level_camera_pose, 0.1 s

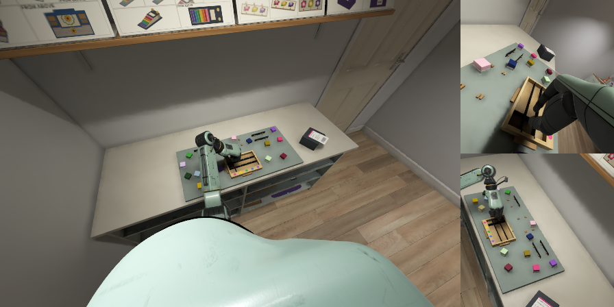R 12 743 528, 6 100 1, 97 -6 24, 4, tips 19 39 149, 21 72 150, 8 53 86, -13 48 79. Base. Camera 826, 0 79 61, 100 0 0
R503686382506600501597494524004t500500500i500500500m500500500r500500500 B500500500

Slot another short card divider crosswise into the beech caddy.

R499686385506600502593493537006t500499500i500502500m500500502
